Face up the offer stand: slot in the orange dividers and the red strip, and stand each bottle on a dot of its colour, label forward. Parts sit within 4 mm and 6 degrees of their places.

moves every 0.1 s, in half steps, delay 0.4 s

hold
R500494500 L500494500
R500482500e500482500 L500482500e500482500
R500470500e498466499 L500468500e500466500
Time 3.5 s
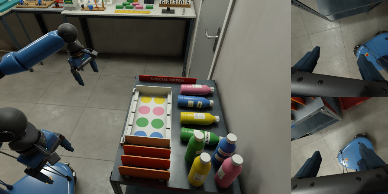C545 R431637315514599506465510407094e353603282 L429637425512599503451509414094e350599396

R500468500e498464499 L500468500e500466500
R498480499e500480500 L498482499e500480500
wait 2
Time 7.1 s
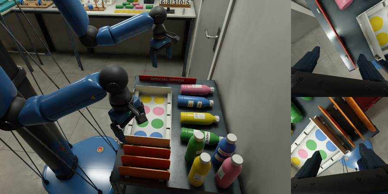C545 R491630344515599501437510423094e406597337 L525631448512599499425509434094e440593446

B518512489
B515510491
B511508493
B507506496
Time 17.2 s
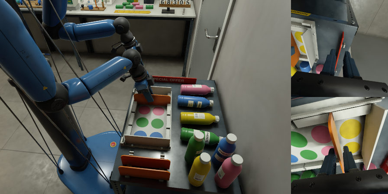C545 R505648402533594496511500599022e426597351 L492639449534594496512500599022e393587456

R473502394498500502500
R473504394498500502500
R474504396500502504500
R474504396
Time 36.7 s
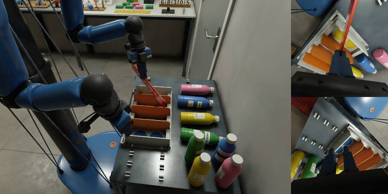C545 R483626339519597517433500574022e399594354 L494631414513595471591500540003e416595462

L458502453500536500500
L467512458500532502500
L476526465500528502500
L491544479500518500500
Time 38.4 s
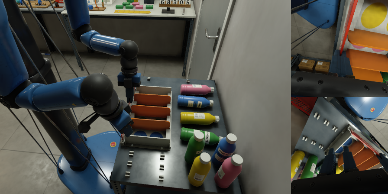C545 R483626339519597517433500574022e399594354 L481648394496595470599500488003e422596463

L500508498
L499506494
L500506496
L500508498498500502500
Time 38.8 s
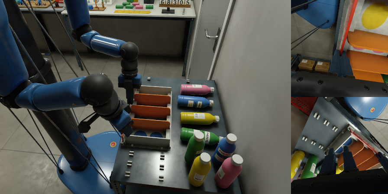C545 R483626339519597517433500574022e399594354 L481650394496595470599500488003e422596463

L500510500496498502500
L500510502496500500500
L498510500
L498510500498500500500
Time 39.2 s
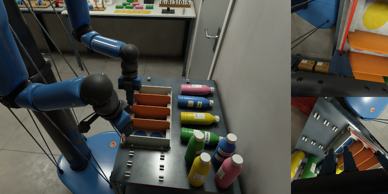C545 R483626340519597517433500574022e399594354 L481651393496595470599500488003e423596463

L500510500
L500510502
L500508502
hold
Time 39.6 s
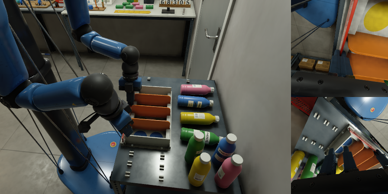C545 R483626340519597517433500574022e399594354 L481654393496594468599501488003e422596463

hold
L500502500500500500519
hold
hold
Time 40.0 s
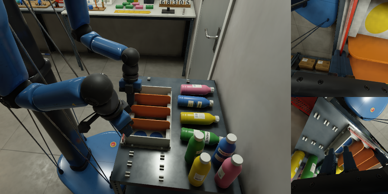C545 R483626340519597517433500574022e399594354 L481656393495594466599501488003e422596463

hold
hold
hold
R504500498500502500524 L500494500500498500500
R521496491502512500500 L502468504500488500500
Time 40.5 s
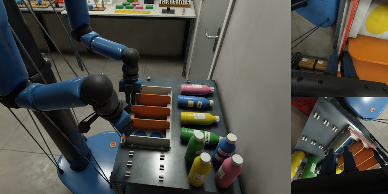C545 R483626340519597517433500574022e399594354 L481656393495594466599501488022e422596463

R540492483502522500500 L507442511500478500524
R555490475502530498500 L520434530500470500500
R563490472502536496500 L530438551500466500500
R565490470502538496500 L540450570498466500500
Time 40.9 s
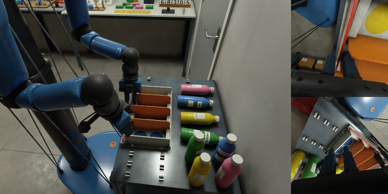C545 R484626339520597517434500575022e400594354 L481655393496594466600501490022e422596463

R563490472500536498500 L546464583498466500500
R563488470500536498500 L549470589500466500500
R565488470502538496500 L549470589500466500500
R565488470502538496500 L549470591500466498500
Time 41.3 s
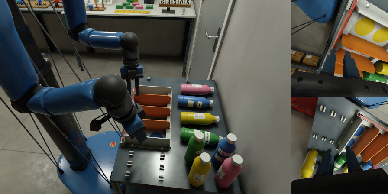C545 R498624333526596512458500591045e412597350 L487640404505594466599501516037e416595464

R565490470500536496500 L551470591500466498500
R563490470500536496500 L551472591500464500500
R563488470500536496500 L551470591502466500500
R563488470500536496500 L551470593502466500500
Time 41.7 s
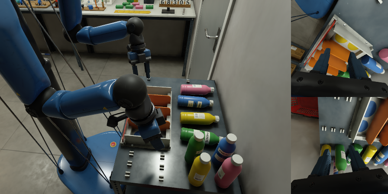C545 R510622327530595506481500598046e421597347 L496634421513593466592501538046e413595459

R559490471500536496500 L551470593500466498500
R548492478498528498500 L549472591500466498500
R534492484498520498500 L547472587502468500500
R517494492500510498500 L539476572502474500500
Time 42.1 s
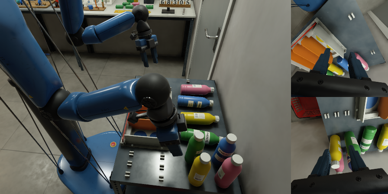C545 R526619320533594496513500599046e436596342 L509626443522593471577501563046e420596452

R504498498 L526482551500480500500
L513492527
hold
L500498500
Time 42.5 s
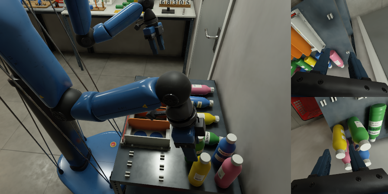C545 R534618316533594490528500596046e444594341 L518620461529593477561501579046e431597453

hold
R502500500500502500500
R510506499500512500500
R518514496500524500500
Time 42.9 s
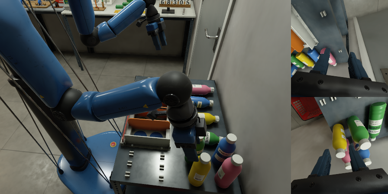C545 R534618316533594490528500596046e443594341 L520619465530593478557501582046e434597454

R525520493500530500500
R531526490500530500487
R531528488500522500500
R525526487500512500500
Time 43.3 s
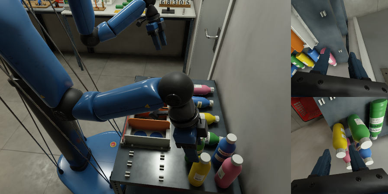C545 R536620315532594487537500593046e445594341 L520619465530593478557501582046e434597454

R513516492
hold
hold
R498498500500500498467
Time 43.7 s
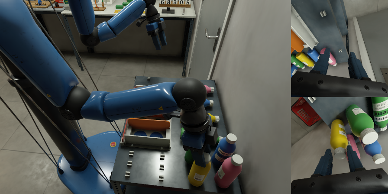C545 R542626313529594482552500585033e450592340 L520619465530593478557501582046e434597454

hold
hold
hold
hold
